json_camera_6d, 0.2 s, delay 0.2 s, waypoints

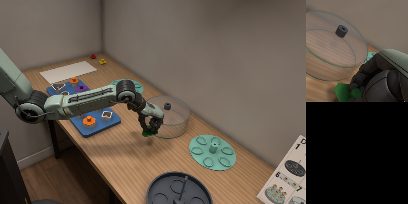R -17 116 1045, -9 81 58, 91 -17 39, 11, tips 19 40 148, 31 70 150, 8 70 150, -14 52 68. Base. Camera 812, 10 -81 -58
{"arm": {"position": [-0.017, 0.116, 1.045], "rotation": [-0.410, -0.560, 0.720, 0.907, -0.168, 0.385], "gripper": 0.011, "thumb": [0.019, 0.040, 0.148], "index": [0.031, 0.070, 0.150], "middle": [0.008, 0.070, 0.150], "ring": [-0.014, 0.052, 0.068]}, "base": [0.000, 0.000, 0.000]}

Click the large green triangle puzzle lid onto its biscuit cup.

{"arm": {"position": [-0.106, 0.071, 1.072], "rotation": [-0.528, -0.538, 0.657, 0.843, -0.239, 0.481], "gripper": 0.000, "thumb": [0.021, 0.053, 0.144], "index": [0.030, 0.063, 0.148], "middle": [0.008, 0.063, 0.147], "ring": [-0.014, 0.051, 0.068]}, "base": [0.000, 0.000, 0.001]}
